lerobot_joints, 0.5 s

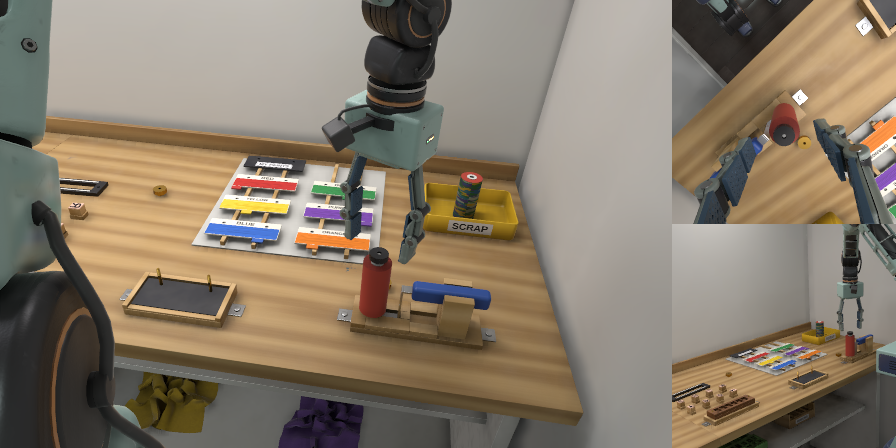R joints -19 35 -52 111 36 52 156, 451 -167 161, 0 0 -100, 45 89 0, 71. Torso joints 381. Base. Camera -67 -170 541, 81 10 -58, 15 -99 4
{"j1.pos": -19.1, "j2.pos": 35.4, "j3.pos": -52.2, "j4.pos": 110.7, "j5.pos": 35.8, "j6.pos": 51.6, "j7.pos": 155.5, "grip.pos": 52, "t1.pos": 380.7, "forward.pos": 0.0, "left.pos": 0.0, "turn_left.pos": 0.0}

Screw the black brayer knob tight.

{"j1.pos": -35.8, "j2.pos": 20.0, "j3.pos": -66.1, "j4.pos": 121.7, "j5.pos": 23.4, "j6.pos": 52.3, "j7.pos": 163.3, "grip.pos": 72, "t1.pos": 380.5, "forward.pos": 0.0, "left.pos": 0.1, "turn_left.pos": 0.0}
